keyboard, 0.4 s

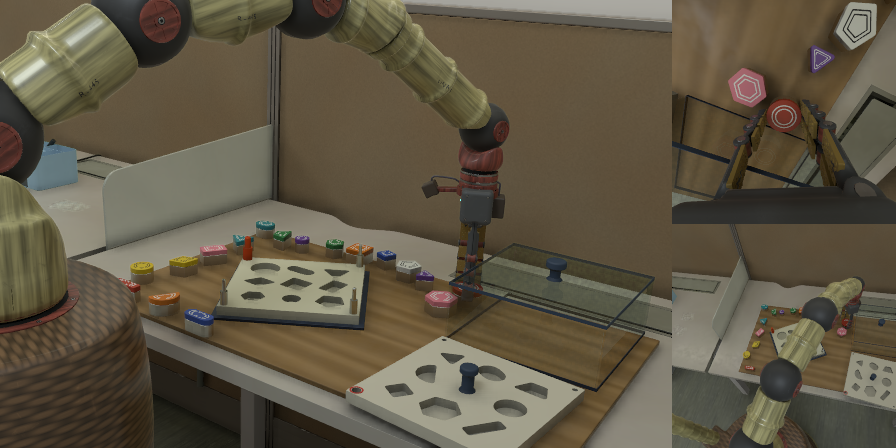R 253 516 1282, 0 100 -1, 17 1 99, 51. Base. Camera 564, 1 31 95, 100 -4 0

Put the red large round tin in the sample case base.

> a13 r30 w2 x6
